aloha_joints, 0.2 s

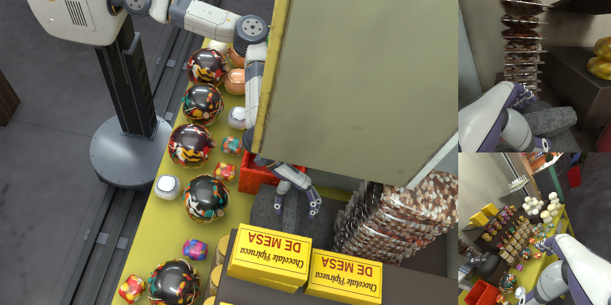R joints 72 39 -23 114 -89 80 -97, 473 -78 589, -19 87 -45, 98 16 -9, 96, tips 15 -12 123, 21 106 124, 4 106 125, -13 107 122, -28 104 102. L joints 36 84 -44 74 29 -45 122, 552 781 280, 67 17 -72, 6 -98 -17, 70, tips 15 -4 124, 21 -89 126, 4 -89 125, -13 -89 122, -27 -90 109. Torso joints 820. Base. Camera 1016 662 1347, -49 -8 -87, -21 98 4
[0.636, 1.464, -0.763, 1.288, 0.510, -0.792, 2.123, 0.73, 0.015, -0.004, 0.124, 0.021, -0.089, 0.126, 0.004, -0.089, 0.125, -0.013, -0.089, 0.122, -0.027, -0.090, 0.109, 1.260, 0.685, -0.407, 1.983, -1.556, 1.404, -1.689, 1.00, 0.015, -0.012, 0.123, 0.021, 0.106, 0.124, 0.004, 0.106, 0.125, -0.013, 0.107, 0.122, -0.028, 0.104, 0.102, 0.820, 0.000, 0.000, 0.000]

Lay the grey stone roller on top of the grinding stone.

[0.626, 1.497, -0.764, 1.321, 0.525, -0.798, 2.137, 0.72, 0.015, -0.004, 0.124, 0.021, -0.089, 0.126, 0.004, -0.089, 0.125, -0.012, -0.089, 0.122, -0.028, -0.091, 0.108, 1.261, 0.686, -0.406, 1.984, -1.555, 1.404, -1.688, 1.00, 0.015, -0.012, 0.123, 0.021, 0.106, 0.124, 0.004, 0.106, 0.125, -0.013, 0.107, 0.122, -0.028, 0.104, 0.102, 0.820, 0.000, 0.000, 0.000]
